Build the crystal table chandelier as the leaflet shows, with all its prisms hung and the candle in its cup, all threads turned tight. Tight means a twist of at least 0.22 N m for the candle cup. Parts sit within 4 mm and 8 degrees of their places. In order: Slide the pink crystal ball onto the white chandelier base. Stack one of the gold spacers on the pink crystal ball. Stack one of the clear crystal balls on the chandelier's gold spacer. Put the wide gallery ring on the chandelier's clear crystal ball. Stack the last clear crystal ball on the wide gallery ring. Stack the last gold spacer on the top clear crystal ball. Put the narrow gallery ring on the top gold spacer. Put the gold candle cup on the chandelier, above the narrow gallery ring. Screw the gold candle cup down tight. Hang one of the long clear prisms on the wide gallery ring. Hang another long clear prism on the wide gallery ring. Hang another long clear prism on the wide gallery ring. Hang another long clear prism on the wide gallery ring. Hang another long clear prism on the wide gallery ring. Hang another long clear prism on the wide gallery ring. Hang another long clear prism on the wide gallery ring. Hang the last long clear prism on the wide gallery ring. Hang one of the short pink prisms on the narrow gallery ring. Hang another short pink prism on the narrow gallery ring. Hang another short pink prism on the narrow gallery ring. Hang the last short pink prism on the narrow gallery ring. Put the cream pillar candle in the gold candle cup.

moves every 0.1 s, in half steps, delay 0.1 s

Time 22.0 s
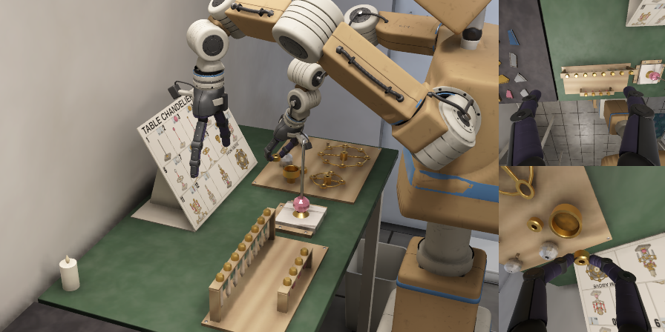C527 R515712683469589534425500434020t500481645i500518645e571618687 L478651555500600500536500593126t500575646i500426647e523576521

R515428422501460498500t500518492i500474487e501450494
R513430421498460499500t500520491i500471485e504448493
R514430424498462499500e503454490
R513428421499460497500t500521491i500470485e504454488
R514430424501462498500e505452487
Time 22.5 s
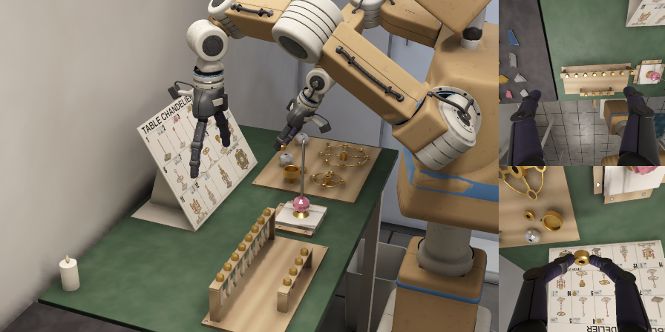C527 R518695664460589523451500413019t500482645i500517645e572606686 L478651555500600500536500593126t500575646i500426647e523576521

R512428423500460500500
R514430424500460500500
R518432426498460499500
R533442431498462499500
R546458440500464500500
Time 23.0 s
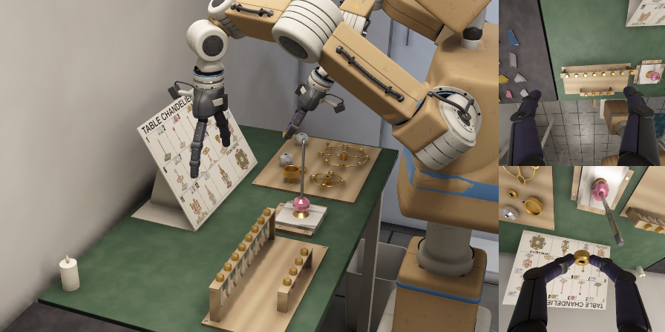C527 R522675641454589505489500401019t500482645i500517645e575592682 L478651555500600500536500593126t500575646i500426647e523576521

R546476458500474500500
R538488474498484499500
R522496489498492499500t500519492i500473487
Rt500512496i500481493
Rt500508498i500487496
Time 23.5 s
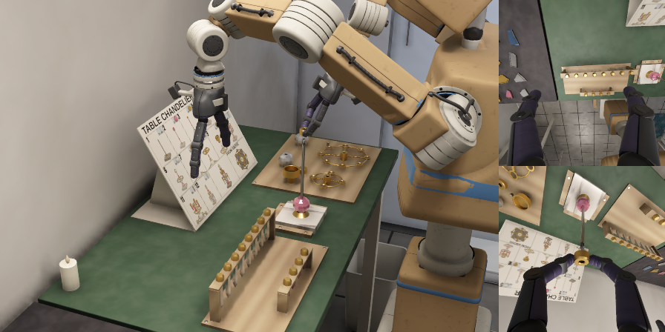C527 R531671633454589497507500400019t500482645i500517645e577590682 L478651555500600500536500593126t500575646i500426647e523576521

hold
Rt500509497
R503506499
R500514500
R500516500
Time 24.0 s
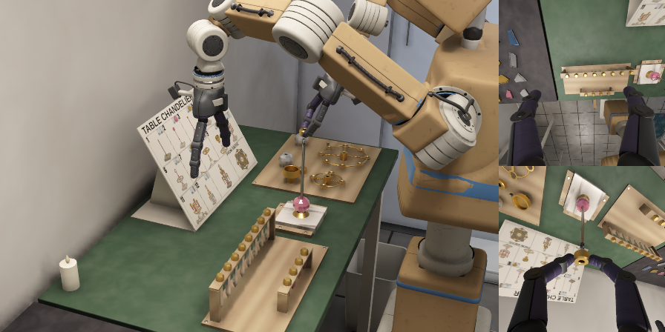C527 R531672633454589497507500400020t500481646i500518646e576591682 L478651555500600500536500593126t500575646i500426647e523576521

R502516501
R503524499
R504534500
R503546499e484532496
R503560499e481540497
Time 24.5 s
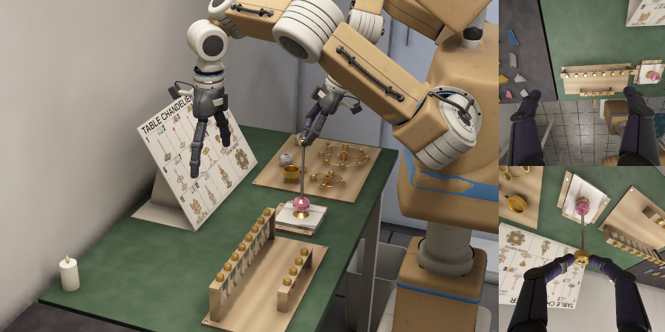C527 R530679633455589497507500400020t500481646i500518646e574595682 L478651555500600500536500593126t500575646i500426647e523576521

R503566499
R504566500
R504566502
R504566502
R503564499
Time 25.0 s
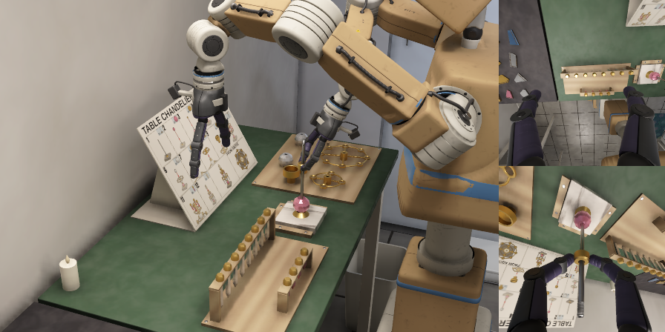C527 R530698633455589497507500400020t500481645i500518646e568611681 L478651555500600500536500593126t500575646i500426647e523576521

R503564499
R504558500t500512495i500483493
R504548500t500509497i500486495e500538500
R504534500500500500500
R503520499t500508497i500488496
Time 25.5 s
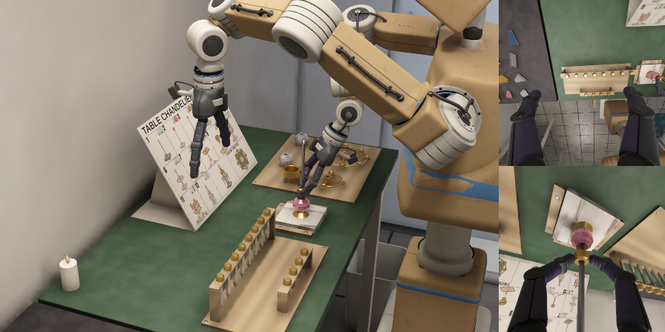C527 R531713633455589497507500400020t500481645i500518646e567622681 L478651555500600500536500593126t500575646i500426647e523576521

Rt500503499i500496499
Rt500499500i500501500
Rt500497500i500503500
R502500501t500495500i500505500
Rt500493500i500507500
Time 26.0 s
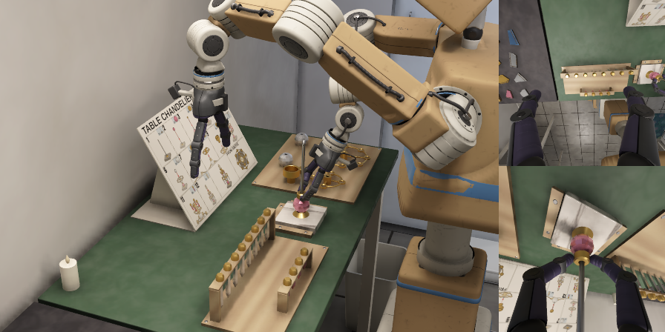C527 R531716633455589497507500400025t500478645i500520646e568624681 L478651555500600500536500593126t500575646i500426647e523576521

hold
Ri500504501
R503496499
hold
hold
R516486499
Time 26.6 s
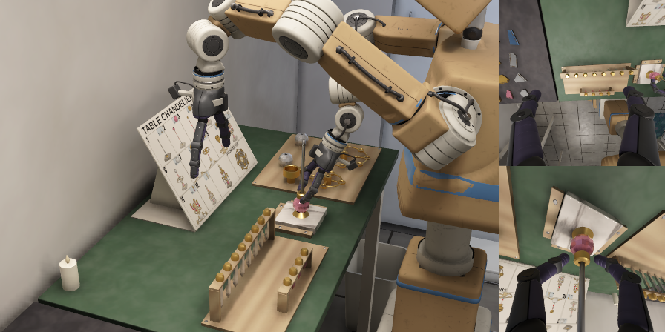C527 R531716633455589497507500400038t500472646i500527647e568624681 L478651555500600500536500593126t500575646i500426647e523576521

R530472502
R543462517
R547462535500498500500t500494501i500506500
R532472566t500492501i500508500
R513486592501498498500t500493500
